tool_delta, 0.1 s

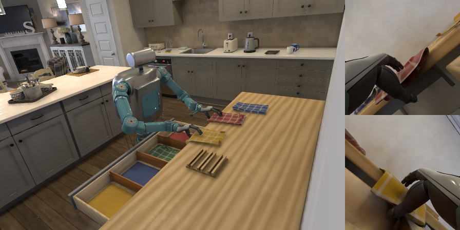R 79 770 1258, 64 62 -46, 51 -79 -36, 82, tips 15 -3 125, 21 95 125, 5 95 125. L 252 766 1487, 59 70 -41, -57 72 41, 81, tips 15 2 124, 21 -94 125, 4 -95 125. Base. Camera 1616, -5 43 90, 99 11 0

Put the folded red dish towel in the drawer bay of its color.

R500501496500500500493t500502500i500495500m500495500 L500500497500500500491t500495500i500505500m500505500
